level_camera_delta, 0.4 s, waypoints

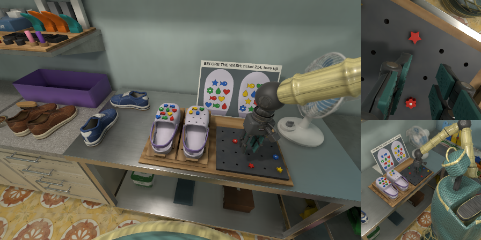R 268 498 401, 0 100 0, -100 0 -3, 35. Base. Camera 614, 0 67 74, 100 0 0

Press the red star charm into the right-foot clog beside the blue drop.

R523540476499505499500 B500500500
